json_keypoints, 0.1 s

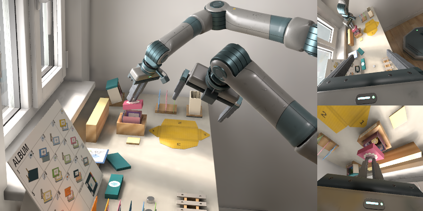R 681 -569 134, 22 -47 -85, 90 43 0, 15. L 656 56 338, -7 -73 -68, -84 41 -36, 128. Base. Camera 1131 1141 784, -29 -89 -36, -95 29 6
{"right": {"points": [654.1, -512.6, 236.3, 665.0, -576.7, 134.0, 696.3, -561.8, 133.9]}, "left": {"points": [664.4, 143.9, 419.1, 594.6, 86.5, 310.8, 718.2, 25.5, 364.7]}, "base": [0.0, 0.0, 0.000]}

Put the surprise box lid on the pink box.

{"right": {"points": [663.9, -501.9, 233.5, 676.0, -565.7, 131.5, 703.3, -553.4, 131.5]}, "left": {"points": [663.9, 143.9, 419.3, 594.3, 86.4, 311.0, 717.8, 25.5, 365.1]}}
